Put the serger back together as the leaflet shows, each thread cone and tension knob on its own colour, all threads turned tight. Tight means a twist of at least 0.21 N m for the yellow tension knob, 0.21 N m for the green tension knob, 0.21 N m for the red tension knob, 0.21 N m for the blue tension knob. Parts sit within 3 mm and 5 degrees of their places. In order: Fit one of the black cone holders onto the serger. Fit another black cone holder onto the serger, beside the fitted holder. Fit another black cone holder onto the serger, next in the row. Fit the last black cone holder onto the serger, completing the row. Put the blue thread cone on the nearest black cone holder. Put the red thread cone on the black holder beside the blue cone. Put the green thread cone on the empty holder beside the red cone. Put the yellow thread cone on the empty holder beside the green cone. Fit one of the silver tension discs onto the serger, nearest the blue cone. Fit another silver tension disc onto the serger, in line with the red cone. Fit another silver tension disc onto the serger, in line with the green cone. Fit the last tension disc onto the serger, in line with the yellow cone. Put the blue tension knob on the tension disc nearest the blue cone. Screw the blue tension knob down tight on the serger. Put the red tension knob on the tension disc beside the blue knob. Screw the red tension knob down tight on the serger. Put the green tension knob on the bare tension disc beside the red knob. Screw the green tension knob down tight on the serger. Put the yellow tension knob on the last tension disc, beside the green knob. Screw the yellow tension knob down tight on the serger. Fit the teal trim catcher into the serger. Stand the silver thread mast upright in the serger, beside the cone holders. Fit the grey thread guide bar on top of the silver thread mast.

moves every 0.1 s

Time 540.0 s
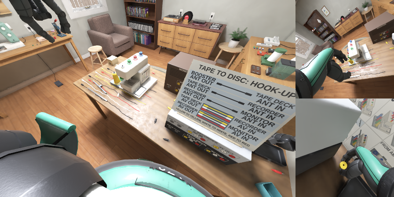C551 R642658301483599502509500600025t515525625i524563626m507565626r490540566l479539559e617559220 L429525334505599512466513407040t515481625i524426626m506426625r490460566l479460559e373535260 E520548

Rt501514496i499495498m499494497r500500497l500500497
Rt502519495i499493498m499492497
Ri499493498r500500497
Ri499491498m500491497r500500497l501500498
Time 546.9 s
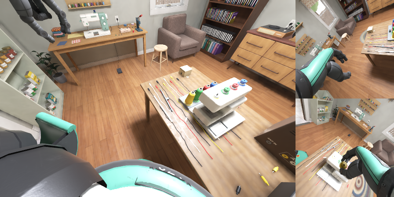C551 R616540314486598489438500579021t514527624i523563625m506565626r490543556l478542551e621526225 L429526334505599512466513407040t515481625i524426626m506426625r490460566l479460559e374535258 E520548

B508508510
hold
hold
hold
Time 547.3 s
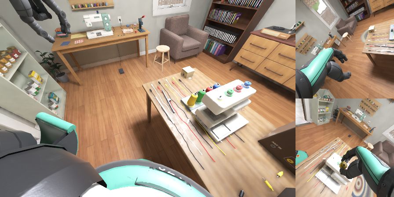C551 R616540314486599490438499579021t514527624i523563625m506565626r490543556l478542551e620526230 L429525334504599513466513407040t515481625i524426626m506426625r490460566l479460559e373535261 E520548

hold
Rt503517496m500490496
hold
hold
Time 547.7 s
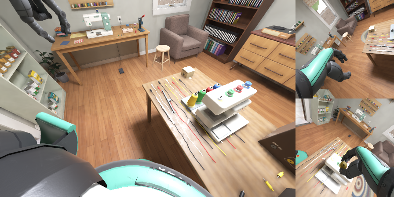C551 R616540314486599490438500579021t516527624i523563625m507564625r490543556l478542551e621526228 L429526334505599512466513407040t515481625i524426626m506426625r490460566l479460559e373535259 E520548

hold
hold
hold
R496506503500497500500
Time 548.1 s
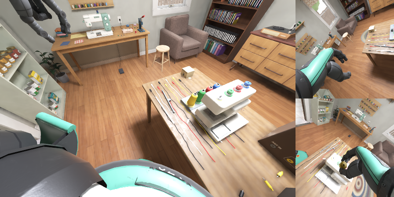C551 R616540314486599490438499579021t516527625i523563625m507564625r490543556l478542551e620526229 L429525334504599512466513407040t515481625i524426626m506426625r490460566l479460559e373535260 E520548

R492513506500494500500
R486523510500489500500
R483531512500485500500
R480537515500483500500
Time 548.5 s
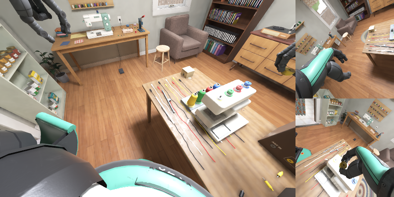C551 R610551318488599488425499566021t516527625i523563625m507564625r490543556l478542551e619529233 L429526334504599512466513407040t515481625i524426626m506426625r490460566l479460559e373535260 E520548

R478539516500482500500
R477539516500482500500
R477539516501482500500e490510524
R477539516501482500500
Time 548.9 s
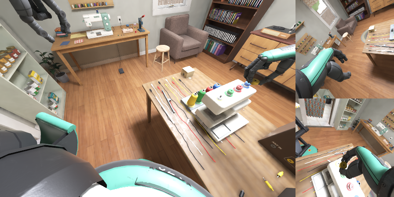C551 R600568325491599486410499544021t516527625i523563625m507564625r490543556l478542551e616534243 L429525334504599512466513407040t515481625i524426626m506426625r490460566l479460559e373534260 E520548

R478539515501482500500
R479537515500482500500
R480534514500484500500
R484526510500488500500
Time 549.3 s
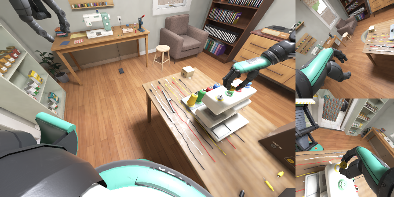C551 R592583331495599484402498521021t516527625i523563625m507564625r490543556l478542551e608539255 L429525334504599512466513407040t515481625i524426626m506426625r490460566l479460559e373535260 E520548

R490518506500492500500t501518495m499491497
R495508503501495500500
hold
hold
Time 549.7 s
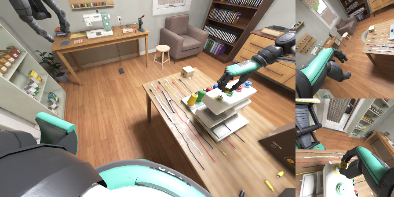C551 R590586332496599484401498515021t515527625i523563625m506564626r490543556l478542551e605541259 L429525334504599512466513407040t515481625i524426626m506426625r490460566l479460559e373535260 E520548

hold
R501502500501501500500
R501504499502501500500
R501507498503500500500
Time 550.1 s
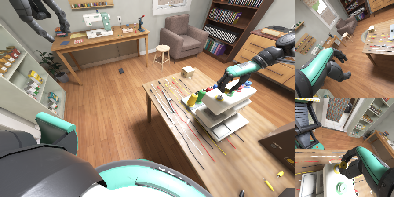C551 R590587332496599486401498516021t515527625i523563625m506564626r490543556l478542551e606542257 L429525334505599512466513407040t515481625i524426626m506426625r490460566l479460559e373535260 E520548

R501510498503500500500
R501510499502500500500
R500508500
R500504500501500500500
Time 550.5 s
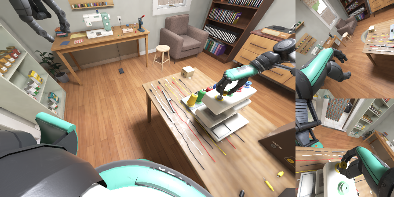C551 R590591332496599489401497515021t515527625i523563625m506564626r490543556l478542551e607544256 L429525334505599512466513407040t515481625i524426626m506426625r490460566l479460559e373535260 E520548

R500501500
R500500500
Rt500517495i499493498
hold
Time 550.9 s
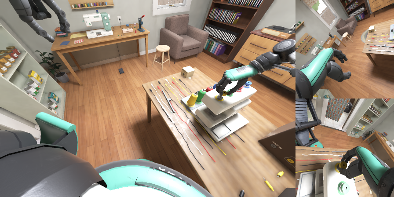C551 R590592332496599489401497515021t515527624i523563625m506564626r490543556l478542551e607544255 L429525334505599512466513407040t515481625i524426626m506426625r490460566l479460559e373535260 E520548

hold
hold
R500501499
R500503499
R500505499
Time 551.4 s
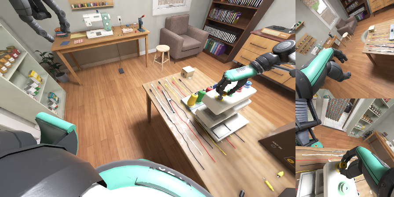C551 R590592332496599489401497515021t515527624i523563625m506564626r490543556l478542551e607544255 L429525334505599512466513407040t515481625i524426626m506426625r490460566l479460559e373535260 E520548

R499506500
R499506500
R500506500
R500504500e500498500
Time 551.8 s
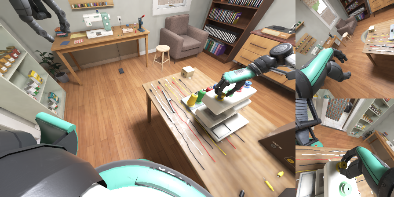C551 R590595332496599489401497515021t515527624i523563625m506564626r490543556l478542551e607545255 L429525334505599512466513407040t515481625i524426626m506426625r490460566l479460559e373535260 E520548

R500502500
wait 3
R500501500
hold
hold
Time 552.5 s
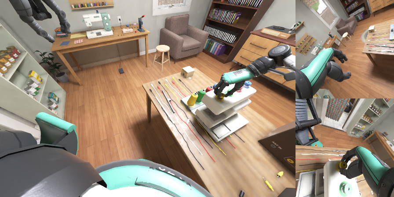C551 R590596332496599489401497515021t514527624i523563625m506564626r490543556l478542551e607545255 L429525334505599512466513407040t515481625i524426626m506426625r490460566l479460559e373535260 E520548

hold
R501501499500507500500
R501501499500518500500
R501501500500534500500t503517495m499490495
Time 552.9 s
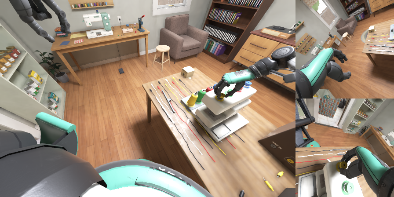C551 R590596332494599490405498532021t514527624i523563625m506564626r490543556l478542551e609545252 L429525334505599512466513407040t515481625i524426626m506426625r490460566l479460559e373535260 E520548

R501501500499548500500
R501501499499553501500e524494450
R501501499500553501500
R501501499500549501500
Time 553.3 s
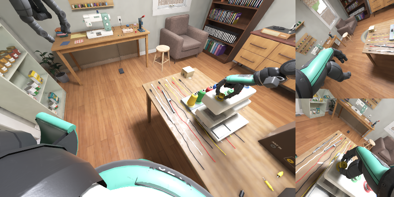C551 R590596332488599495452499588021t515528624i524563625m506565625r490543556l478542551e618544234 L429525334505599512466513407040t515481625i524426626m506426625r490460566l479460559e373535260 E520548

R501501499500545501500
R500501499500543500500
R500502499500543500500
R500502499500544501500
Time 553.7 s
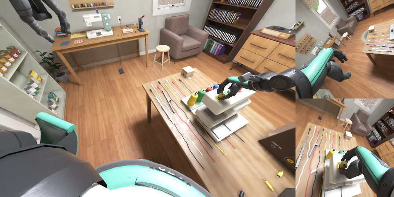C551 R590596332487599502512500599021t515528624i524563625m506565625r490543556l478542551e621541226 L429525334505599512466513407040t515481625i524426626m506426625r490460566l479460559e373535260 E520548

R500502499499547501500
R500502499499552500500
R500502499499556500500
R500501499499557500500
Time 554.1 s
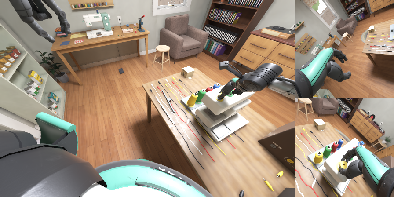C551 R590596332490599510577501564021t516528624i524563625m506565625r490543556l478542551e618544234 L429525334504599512466513407040t515481625i524426626m506426625r490460566l479460559e373535260 E520548

R500501499499548500500e483506538
R500501499499533500500
R500501499499518500500t500508498i499496499m500495499
R500501499499509500500t500501500i500501500m500500501
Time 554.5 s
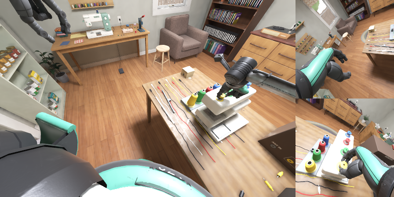C551 R590596332495599512596502527022t515527624i524564625m506565625r490543556l478542551e613546246 L429526334504599512466513407040t515481625i524426626m506426625r490460566l479460559e373535260 E520548

R500501499499504500500t500499500m500501500
Rt500499500i500502500m500501499
R500501500t500498500i500502500m500502499
Rt500498500i500503500m500503500
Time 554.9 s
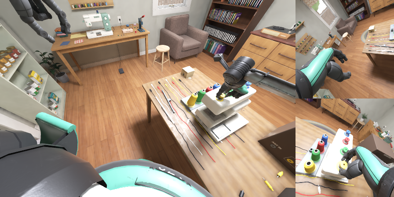C551 R590597332495599511597502525027t515525624i524566625m506567625r490543556l478542551e612546247 L429526334505599512466513407040t515481625i524426626m506426625r490460566l479460559e373535260 E520548

Rt500495500i500506500m500505500r500499502l500499503
Rt500497500r500498506
Rr500499505l501498506
R500499500500496500500r500499503l500499503
